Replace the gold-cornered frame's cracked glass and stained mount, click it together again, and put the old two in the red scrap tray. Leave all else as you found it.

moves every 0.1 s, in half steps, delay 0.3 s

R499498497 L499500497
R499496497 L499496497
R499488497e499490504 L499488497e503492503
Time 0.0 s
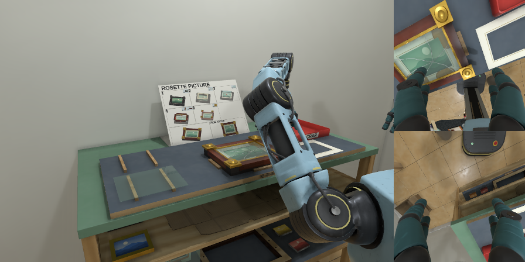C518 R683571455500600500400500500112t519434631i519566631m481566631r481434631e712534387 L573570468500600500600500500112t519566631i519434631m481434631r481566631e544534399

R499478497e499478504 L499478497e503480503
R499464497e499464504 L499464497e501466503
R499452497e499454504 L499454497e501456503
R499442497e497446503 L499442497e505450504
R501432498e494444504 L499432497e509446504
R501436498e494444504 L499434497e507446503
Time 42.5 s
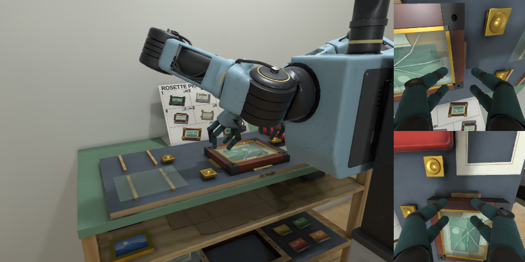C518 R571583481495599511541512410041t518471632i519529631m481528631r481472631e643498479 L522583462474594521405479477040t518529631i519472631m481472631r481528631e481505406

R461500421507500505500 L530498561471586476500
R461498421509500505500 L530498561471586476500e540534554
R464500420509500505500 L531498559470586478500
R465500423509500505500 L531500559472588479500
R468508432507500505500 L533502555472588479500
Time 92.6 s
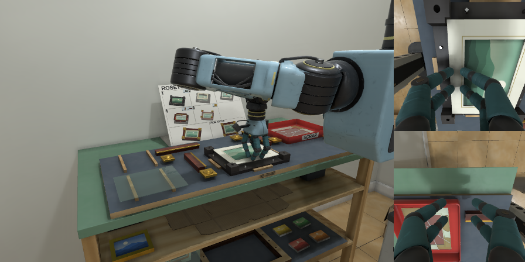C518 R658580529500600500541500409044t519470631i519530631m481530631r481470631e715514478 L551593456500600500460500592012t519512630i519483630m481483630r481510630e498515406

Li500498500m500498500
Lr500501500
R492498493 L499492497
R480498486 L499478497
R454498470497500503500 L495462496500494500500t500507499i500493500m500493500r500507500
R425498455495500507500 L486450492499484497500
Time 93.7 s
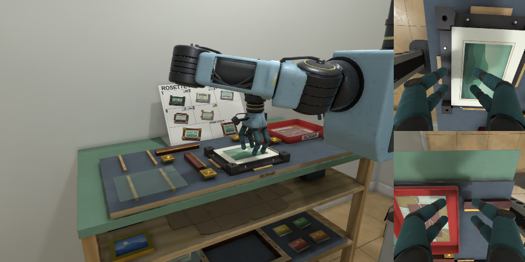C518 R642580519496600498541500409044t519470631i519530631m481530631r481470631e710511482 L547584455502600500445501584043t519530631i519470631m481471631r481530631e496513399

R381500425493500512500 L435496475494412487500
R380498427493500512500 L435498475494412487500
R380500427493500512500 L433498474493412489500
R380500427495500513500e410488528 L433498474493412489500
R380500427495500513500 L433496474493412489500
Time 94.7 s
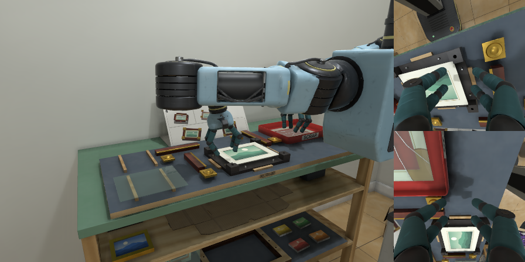C518 R591581489482598491540499408044t519470631i519530631m481530631r481470631e675506495 L519583445519598507407520470044t519530631i519470631m481470631r481530631e494521367

R380500427495500513500e392508487 L434496477479416481500
R380500427495500513500e398508481 L434496477479416481500
R380498427494500515500 L436496476477416481500
R382498427494502515500 L436496476477416481500
R382498427497502514500 L436496476477416483500
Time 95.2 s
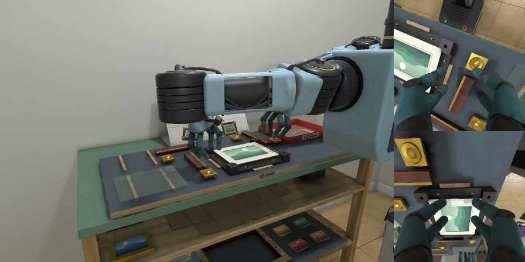C518 R565581474474596488541499409044t519470631i519530631m481530631r481470631e652508493 L505582440528596508446522419044t519530631i519470631m481470631r481530631e495524360

R384498428497502514500 L436496476477416483500
R386500429497500514500 L437496474477416481500
R399500438495500513500 L441498475479422481500
R422500451 L450496481482434485500
R451498471 L464498487486452491500
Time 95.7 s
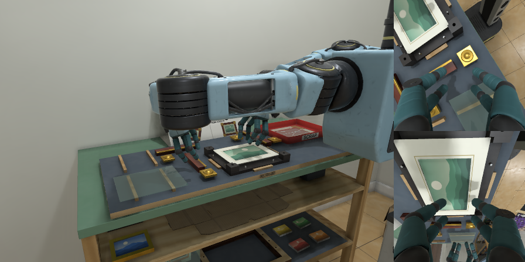C518 R542581460468593485540499408044t519470631i519530631m481530631r481470631e631512485 L492582436535593511501512401044t519530631i519470631m481470631r481530631e496525357

R476498484 L482498491493472495500
R491498495500500504500 L495498496
hold
R503498499
hold
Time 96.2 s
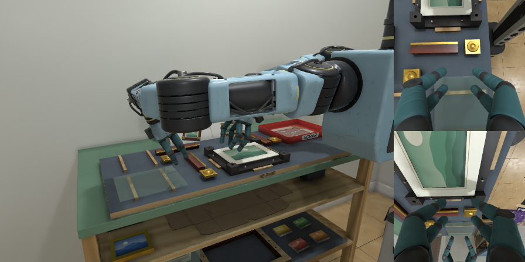C518 R529581452463591483540499408044t519470631i519530631m481530631r481470631e623515479 L483582433539591516540499408044t519530631i519470631m481470631r481530631e497525355

hold
hold
R504498500 L504498500
R506498502 L506498500
L506498500
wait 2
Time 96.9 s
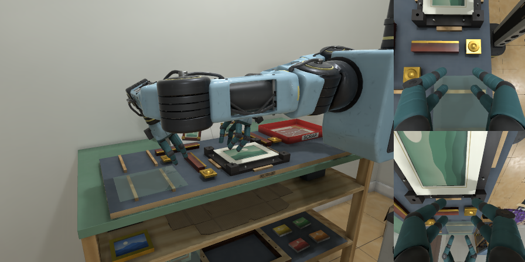C518 R529581452463591483540499408044t519470631i519530631m481530631r481470631e623515479 L483581433538591517540500408044t519530631i519470631m481470631r481530631e497525355

hold
B500502500
B500509500
L503498499 B501520500
B502531500
L495502496500500500500 B502540500
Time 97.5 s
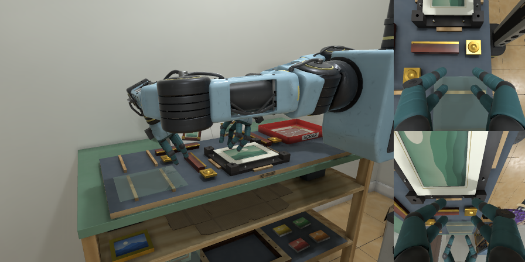C518 R528581452462591483540499408044t519470631i519530631m481530631r481470631e622515478 L483581432538591516540500408044t519530631i519470631m481470631r481530631e495525355

B502547500
B502551500
B502551500
B502549500
B502546500
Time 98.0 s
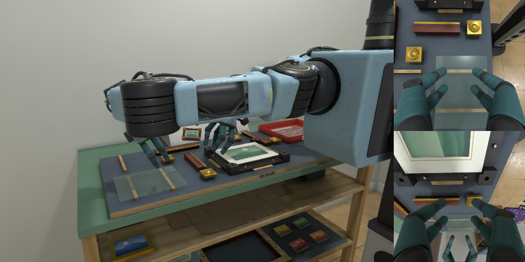C518 R507581444463591483540499408044t519470631i519530631m481530631r481470631e601515470 L461582424538591516540500408044t519530631i519470631m481470631r481530631e475525347

R506498500 B501539500
B501530500
B501520500
hold
hold
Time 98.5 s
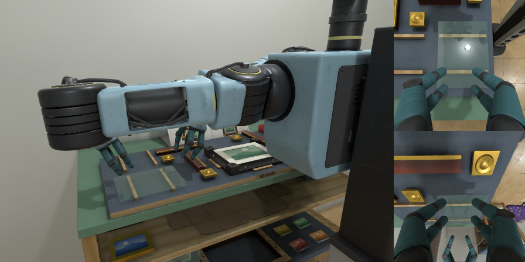C518 R485581435463591483540499408044t519470631i519530631m481530631r481470631e580515462 L440582415538591516540500408044t519530631i519470631m481470631r481530631e454525338

hold
hold
hold
hold
hold
